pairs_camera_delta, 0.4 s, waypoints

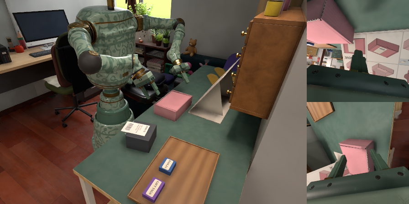R -3 -40 1041, 51 83 21, -72 28 63, 64. L 216 -131 1205, 39 88 -25, 88 -28 38, 0. Base. Camera 629, 2 -86 -52

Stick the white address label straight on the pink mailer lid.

R: position x=-57 y=+33 z=-68 rotation rx=-2.6 ry=-0.6 rz=-6.6 | L: position x=-6 y=-7 z=-7 rotation rx=+7.9 ry=+7.4 rz=+8.0 | base forward=+0 left=+0 turn_left=+0.0
